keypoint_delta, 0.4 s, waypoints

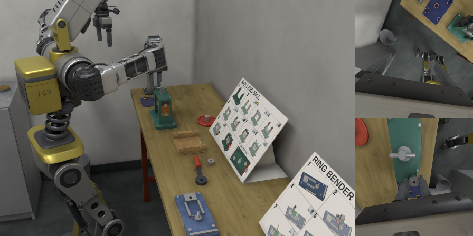R -101 651 1588, 1 100 0, -89 1 -45, 26. L -352 472 1707, 0 100 0, 55 0 -83, 110. Base. Camera 815, 0 46 89, 100 -1 0

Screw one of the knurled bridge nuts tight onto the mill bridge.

R500500500514500499486500501 L500500500 B500500500
